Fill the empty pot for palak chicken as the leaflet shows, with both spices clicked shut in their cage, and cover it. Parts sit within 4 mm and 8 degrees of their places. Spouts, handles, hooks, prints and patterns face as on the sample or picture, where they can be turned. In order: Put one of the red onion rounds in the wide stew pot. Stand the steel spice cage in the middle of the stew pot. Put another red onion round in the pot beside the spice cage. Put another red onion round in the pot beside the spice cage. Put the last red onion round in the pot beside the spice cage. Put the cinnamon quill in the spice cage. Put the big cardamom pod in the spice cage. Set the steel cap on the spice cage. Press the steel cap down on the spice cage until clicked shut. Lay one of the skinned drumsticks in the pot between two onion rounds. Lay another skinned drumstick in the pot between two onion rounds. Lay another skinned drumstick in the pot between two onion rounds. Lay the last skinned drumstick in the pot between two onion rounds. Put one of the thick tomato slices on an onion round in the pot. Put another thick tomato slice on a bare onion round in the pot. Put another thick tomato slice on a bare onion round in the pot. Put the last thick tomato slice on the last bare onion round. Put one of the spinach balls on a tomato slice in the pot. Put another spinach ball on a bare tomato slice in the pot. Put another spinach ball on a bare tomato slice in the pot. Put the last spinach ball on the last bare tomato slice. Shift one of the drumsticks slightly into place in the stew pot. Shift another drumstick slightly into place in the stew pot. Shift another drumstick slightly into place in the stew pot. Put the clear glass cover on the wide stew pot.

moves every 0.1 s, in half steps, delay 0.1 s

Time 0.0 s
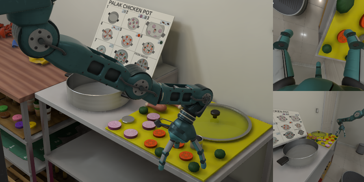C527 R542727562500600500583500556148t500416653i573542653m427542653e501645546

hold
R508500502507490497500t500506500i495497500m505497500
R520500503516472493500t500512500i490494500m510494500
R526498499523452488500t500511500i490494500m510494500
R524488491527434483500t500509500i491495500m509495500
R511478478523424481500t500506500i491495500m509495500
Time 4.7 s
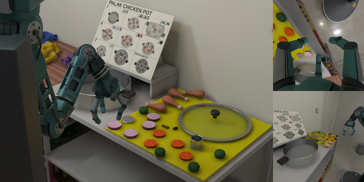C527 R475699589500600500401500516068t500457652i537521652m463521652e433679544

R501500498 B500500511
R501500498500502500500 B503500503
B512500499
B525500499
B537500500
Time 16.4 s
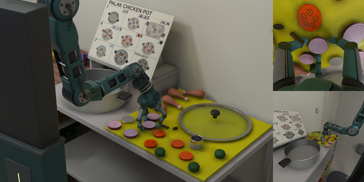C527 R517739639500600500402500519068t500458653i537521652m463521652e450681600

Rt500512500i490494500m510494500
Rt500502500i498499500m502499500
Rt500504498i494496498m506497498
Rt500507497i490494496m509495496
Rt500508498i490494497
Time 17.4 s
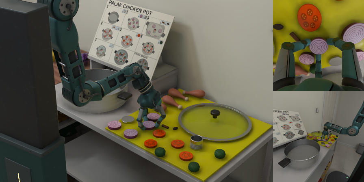C527 R517739639500600500402500519052t500467652i530517652m470517652e450681599

R498468503500498500500
R489450519503492499500
R477442538503486499500
R462450559502478501500
R450462575504472500500
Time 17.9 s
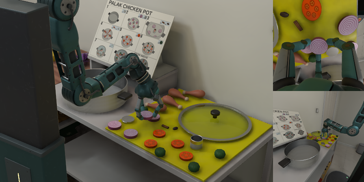C527 R513727645500600501401500512051t500467652i530517652m470517652e449681600

R447472580504470500500
R446476582504470500500
R447478583507472500500
R447478583507472500500
R446480582507474500500
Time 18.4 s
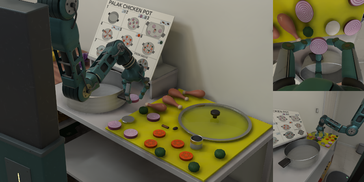C527 R498720668500600506401501484051t500467652i529517652m470517652e449680606

R445480583507474500500
R445482583507474500500
R445484583505476499500
R445488583505478499500
R445492583507480500500
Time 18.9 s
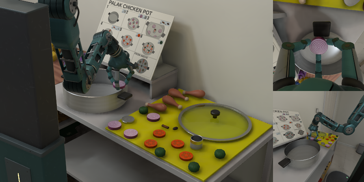C527 R483715691500599511408504461051t500467652i529517652m470517652e448678616

R446494584507480500500
R445496583507480497500
R445498583507482497500
R445500583505484499500
R446500582505486499500
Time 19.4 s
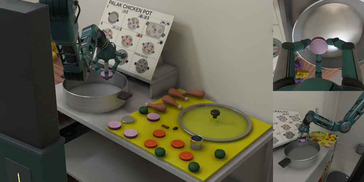C527 R467714714499599516417508445051t500467652i529517652m470517652e445672630

R449500577505486499500
R462498559505490499500
R474498538503494499500
R487498518
R497500505
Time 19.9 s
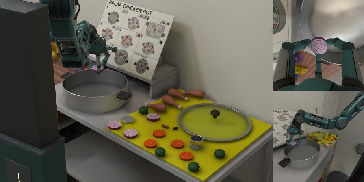C527 R456714731499598518423511437051t500467652i529517652m470517652e442664643

hold
hold
hold
R495522497
R490546497497502501500
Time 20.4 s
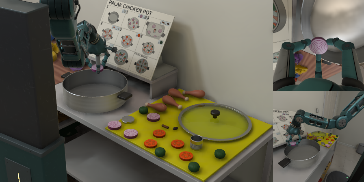C527 R456715731499598519423511438051t500467652i529517652m470517652e441664643

R488568497496506500500
R487578502497508501500
R492576505497504501500
R498560508
R500540507
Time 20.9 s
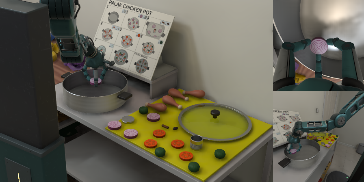C527 R454734731499599516420508440051t500467652i529517652m470517652e440661647

R501524503t500504499i494497499m506496499
R500510500t500501500i498499500m502498500
Rt500499500i501500500m499500500
Rt500499500
Rt500498500i501501500m498501500
Rt500498500i502501500m498501500
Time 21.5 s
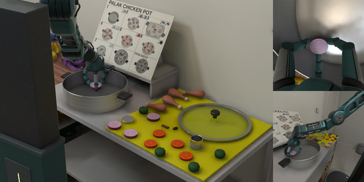C527 R454738732499599516420509440054t500466652i531518652m469518652e440657651

Rt500497500i503502500m497502500
Rt500497500m498501500
Rt500497500
hold
hold
hold
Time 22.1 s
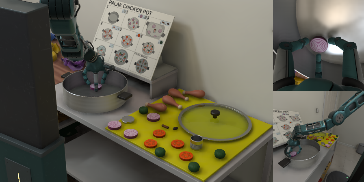C527 R454738732499599516420509440062t500461652i534520652m466520652e440657651

R501484498
R500464496500502500500
R501438491497504501500
R500414488495506501500t500499500i501501500m499501500
R500402488492508502500
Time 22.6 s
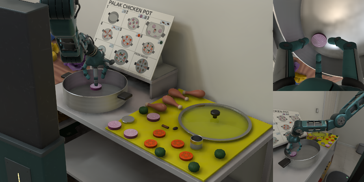C527 R454728731499599515419508442062t500460652i534520652m466520652e440661647

R502404489492508502500
R501422494495506501500
R500446496495504501500
R501472498
hold
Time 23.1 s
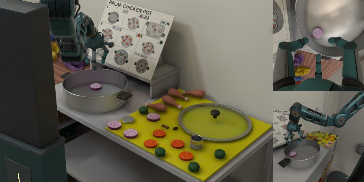C527 R454707728498600510416504446064t500460652i535520652m465520652e440661647

R500500500
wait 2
R500510500e500512500
R500526500e500526500
R500536500e500536500
R500534500e500536500
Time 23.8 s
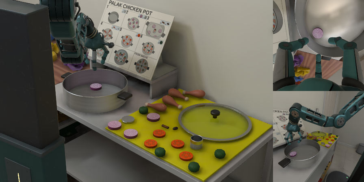C527 R454710728498600509416503446064t500460652i535520652m465520652e440663648

R500522500e500524500
hold
hold
hold
hold
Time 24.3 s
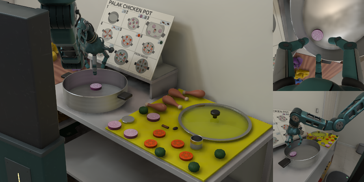C527 R454715728498600509416503446064t500460652i535520652m465520652e440668648

hold
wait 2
R501522503
R500548507
R500570512
R499580513501500498500
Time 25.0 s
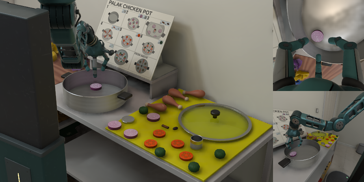C527 R454720729498600509416503446064t500460652i535520652m465520652e440668648

R499572513
R498556511
R499540506
R499524502
R499510502
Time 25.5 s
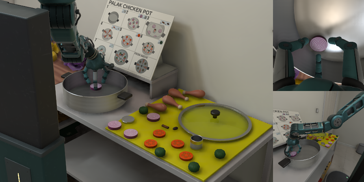C527 R454737732499600509416504446064t500460652i535520652m465520652e440663653

R500504500
hold
hold
Rt500506500i495497500m504497500
Rt500511500i490495500m509495500
Rt500503499i496498499m504498499
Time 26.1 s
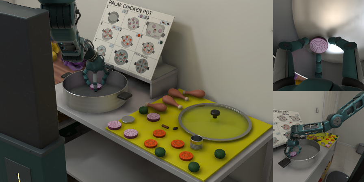C527 R454739732499600510416504446062t500461652i534520652m466520652e440662654

Rt500501500i499500500m501500500
Rt500503499i496498499m503498499
Rt500508499i491495498m508495498
Rt500509498i489494497m510494497
hold
Rt500506498i491495497m507496498
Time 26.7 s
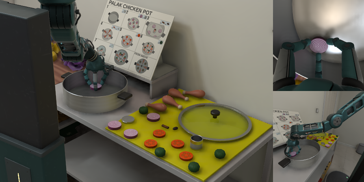C527 R454739732499600510416504446050t500467652i530517652m471517652e440662654

Rt500503499i494496498m503498499
Rt500502499i494496498m504498499
Rt500503499i493496498m505497499
Rt500505499i491495497m507496498
hold
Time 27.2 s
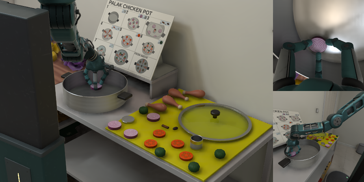C527 R454738732499599510416505446044t500471651i527516652m474515651e440662654

hold
R497502498
R495502497
R493502496
R491502495
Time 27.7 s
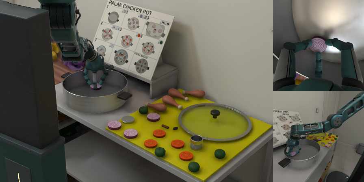C527 R453738732499600510416504446043t500471651i527515652m474515651e439662654

R491502495
R493504496m507496498
Rt500501500i496497499m503498499
Rt500494501i502501501m497502501
Rt500490501i507504501m492505501
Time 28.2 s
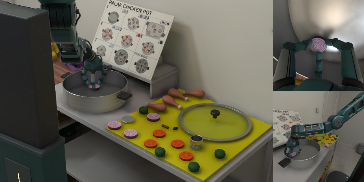C527 R451738731499600510416504446043t500471651i527515651m474515651e438663653

Rt500489501i508505500m491505501
Rt500490501i506504500m492504501
Rt500492501m497502500
hold
hold
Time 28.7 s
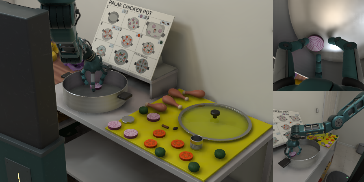C527 R451738731499600510416505446063t500460652i534520652m465520652e438664652

hold
hold
R506502501
R512500503t500499501
R515500502497500501500t500500501
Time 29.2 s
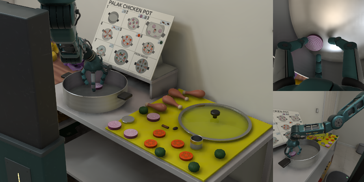C527 R452738731499600510416505446065t500458652i535520652m465520652e439663653

R515500502496500500500
R509506501t500501500
R502510501t500503500i498499500m502499500
R499510502t500508500i493496501m507496501
R499510502497500501500t500503500i499499500m501500500
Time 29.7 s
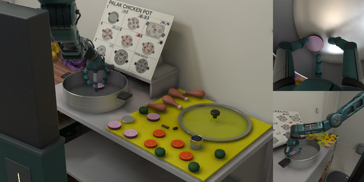C527 R454738732500600508416505446062t500460653i534519652m466520652e440661655

R498510503t500505499i494497499m505497499
Rt500506499i492496498m508496498
R497508501
Rt500504500
Rt500504500i496497499m505497499
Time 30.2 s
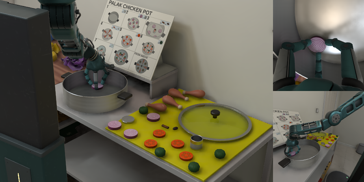C527 R454739733500600508416505446046t500468651i526515651m473516651e440658657

Rt500505499
hold
Rt500505499i495497499m504498499
hold
R496508495497498501500
R492506493497496501500
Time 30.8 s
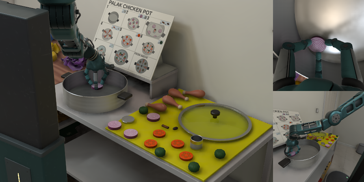C527 R454739733500600508416504446043t500469652i525515652m475515651e440658658

R491506492500494500500
R489508491500492500500
R489508491497492501500
R491508492497492501500
R491508492500492500500
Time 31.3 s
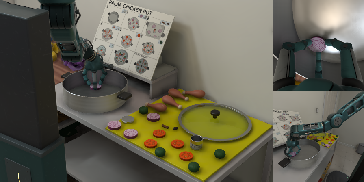C527 R452738732500600508419504441043t500469652i525515652m475515651e439662654

R491508492500494500500
Rt500502499i498499499m501499500
Rt500497500i504502500m496502501
Rt500493501i508504501m493504502
Rt500493501i508505501m492505502
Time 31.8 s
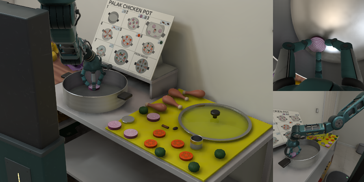C527 R451739731499600508422505438044t500468652i526515651m475515651e439664652

Rt500492501m492505501
Rt500493501i502501500m497502500
Rt500494501
Rt500495501
hold
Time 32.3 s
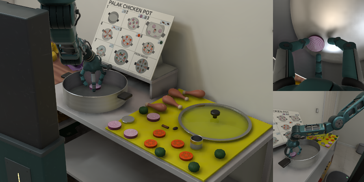C527 R451739730500600508422505438061t500462652i533519652m466520653e438665651

hold
R498506496
R496506495t500498502
R495504497
R493504496t500500501
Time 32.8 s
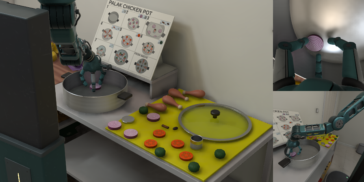C527 R450739730500600508422505438063t500459652i533519652m466520653e438665651

R495502497
R497500498t500502500
R498494499t500502500
R498490499t500503500
R500492500t500502499
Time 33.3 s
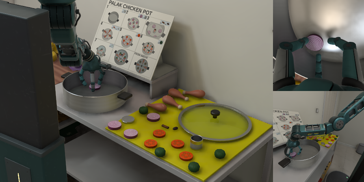C527 R449738730500600508421505438062t500460653i533519652m466520653e438666650

hold
hold
hold
hold
R500506500
R500512500
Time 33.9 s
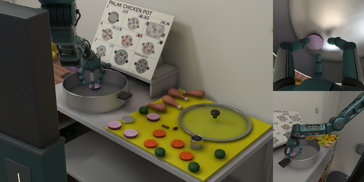C527 R449737730499600508422504438061t500462652i533519652m466520653e438666650

R500512500
R499510497
R498510496
R496508495
R497508493
